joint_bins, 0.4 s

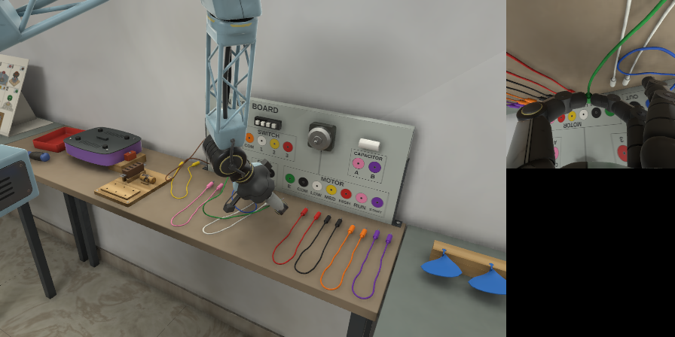R joints 49 60 18 117 4 -35 -104, 673 -357 51, 60 -27 -76, 53 84 13, 5, tips 0 -18 158, 30 97 175, 0 10 161, -30 97 175. Torso joints 646. Camera -171 -590 601, 84 29 -45, 34 -94 2

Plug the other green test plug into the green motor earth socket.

149 132 146 110 75 170 118 0 128 130 127 128 132 126 128 126 126 128 133 126 128
